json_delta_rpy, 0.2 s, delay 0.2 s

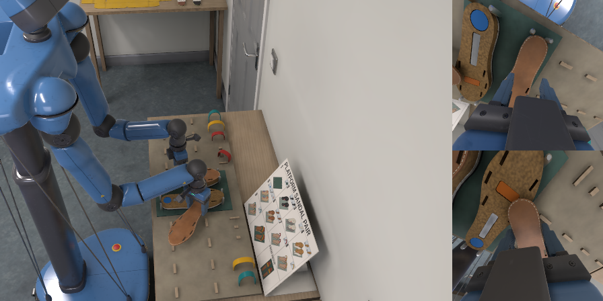R 481 -130 77, 0 0 -100, 76 -65 0, 59. L 426 69 101, 1 0 -100, -25 97 0, 55. Base. Camera 378 -1263 1526, 13 70 -70, 99 -14 4

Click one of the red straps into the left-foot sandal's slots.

{"right": {"position": {"x": -10.6, "y": 10.6, "z": 1.6}, "rotation": {"roll": 0.0, "pitch": -0.1, "yaw": 18.4}, "grip": 0.52}, "left": {"position": {"x": 37.5, "y": 21.1, "z": -3.0}, "rotation": {"roll": -0.2, "pitch": 0.1, "yaw": 22.2}, "grip": 0.42}}
